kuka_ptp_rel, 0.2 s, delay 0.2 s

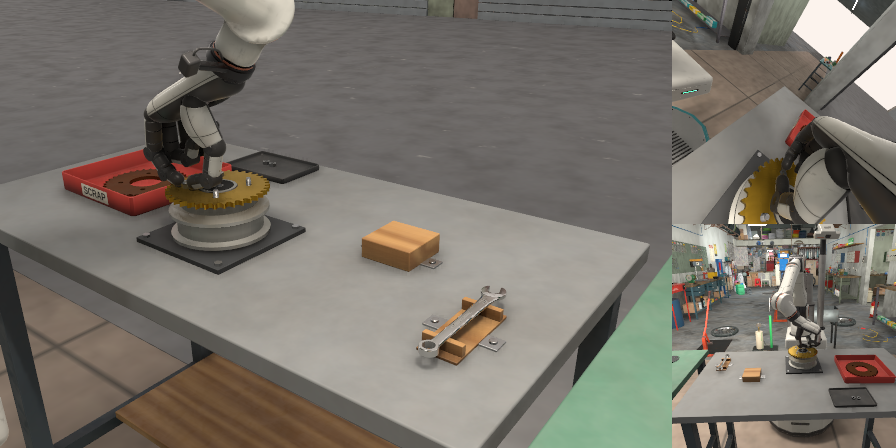R joints 10 18 101 7 94 -151, 530 41 80, 0 0 -100, -18 98 0, 1, tips 24 50 155, 26 82 156, 9 62 105, -14 57 94, -31 56 85. Torso joints 409. Base. Camera 18 -751 409, 66 64 -39, 69 -73 -1

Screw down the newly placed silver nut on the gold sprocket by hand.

PTP_REL {A1 1.07, A2 -4.27, A3 5.50, A4 6.98, A5 -9.59, A6 11.53}
GRIP(0.3)
SET_thumb({thumb_x -0.1, thumb_y 3.9, thumb_z -1.4})
SET_index({index_x 0.5, index_y -1.4, index_z -2.1})
SET_middle({middle_x 0.1, middle_y -0.5, middle_z -2.5})
SET_ring({ring_x 0.1, ring_y 0.3, ring_z -2.0})
SET_little({little_x 0.1, little_y -0.1, little_z -1.4})
